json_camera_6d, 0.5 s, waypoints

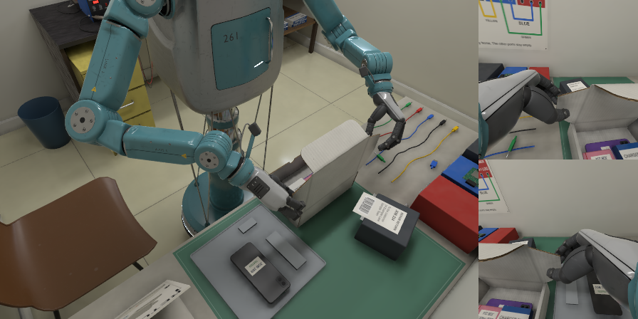R 127 91 719, 64 26 73, 43 66 -62, 22, tips 15 28 124, 21 65 125, 4 65 126. L 369 -46 849, -45 88 14, -77 -47 44, 22, tips 15 -28 124, 21 -65 125, 4 -65 126. Base. Camera 749, 0 -68 -73
{"right": {"position": [0.127, 0.091, 0.719], "rotation": [0.636, -0.708, -0.307, 0.434, 0.657, -0.616], "gripper": 0.022, "thumb": [0.015, 0.028, 0.124], "index": [0.021, 0.065, 0.125], "middle": [0.004, 0.065, 0.126]}, "left": {"position": [0.369, -0.046, 0.849], "rotation": [-0.452, -0.087, -0.888, -0.769, -0.467, 0.437], "gripper": 0.022, "thumb": [0.015, -0.028, 0.124], "index": [0.021, -0.065, 0.125], "middle": [0.004, -0.065, 0.126]}, "base": [0.000, 0.000, 0.000]}

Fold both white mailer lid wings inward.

{"right": {"position": [0.127, 0.091, 0.719], "rotation": [0.636, -0.708, -0.306, 0.434, 0.657, -0.617], "gripper": 0.006, "thumb": [0.015, 0.036, 0.124], "index": [0.021, 0.058, 0.125], "middle": [0.004, 0.055, 0.126]}, "left": {"position": [0.370, -0.046, 0.849], "rotation": [-0.452, -0.086, -0.888, -0.769, -0.467, 0.437], "gripper": 0.004, "thumb": [0.015, -0.038, 0.125], "index": [0.021, -0.057, 0.126], "middle": [0.004, -0.055, 0.126]}, "base": [0.000, 0.000, 0.000]}
